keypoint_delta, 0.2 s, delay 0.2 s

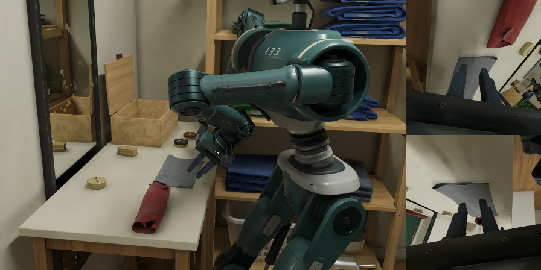R 8 480 1427, -45 73 -52, 89 34 -29, 23. L -12 478 1163, -60 77 21, -79 -61 -3, 23. Base. Camera 542, 1 30 95, 100 -2 0

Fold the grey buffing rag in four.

R493480508511507500513506505 L497481493508508500510505499 B500500500
